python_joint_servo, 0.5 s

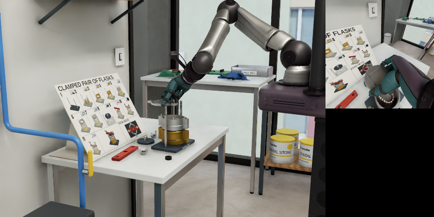R joints 10 62 67 119 61 -85 -2, 503 232 181, 47 35 -81, 61 -79 2, 59, tips 17 -3 125, 15 97 126, 6 45 62, -10 42 56, -22 41 51. Torso joints 703. Camera -390 1562 482, 55 -81 -20, -83 -56 0
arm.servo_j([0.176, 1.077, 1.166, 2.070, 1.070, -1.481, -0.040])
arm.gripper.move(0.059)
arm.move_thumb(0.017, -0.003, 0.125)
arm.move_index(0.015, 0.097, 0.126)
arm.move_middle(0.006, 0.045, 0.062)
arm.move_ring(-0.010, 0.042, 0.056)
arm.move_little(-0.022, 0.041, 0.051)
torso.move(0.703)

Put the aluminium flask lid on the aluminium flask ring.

arm.servo_j([0.103, 1.129, 1.113, 2.175, 1.036, -1.565, 0.124])
arm.gripper.move(0.044)
arm.move_thumb(0.018, 0.023, 0.126)
arm.move_index(0.016, 0.071, 0.129)
arm.move_ring(-0.011, 0.042, 0.056)
arm.move_little(-0.021, 0.041, 0.051)
